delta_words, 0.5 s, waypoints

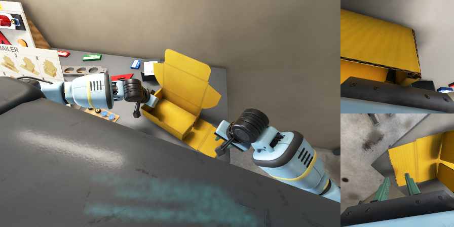R 216 535 223, 1 98 19, -81 -10 58, 41. L -79 564 451, 29 86 42, -82 -1 57, 9. Base. Head 21 56. Camera 586, 0 83 56, 100 0 0

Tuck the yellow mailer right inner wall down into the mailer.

R left 5 down 30 away 6 tipaway 0 L left 1 down 16 near 2 tipaway 2 tipright 1 close 1 B500500500
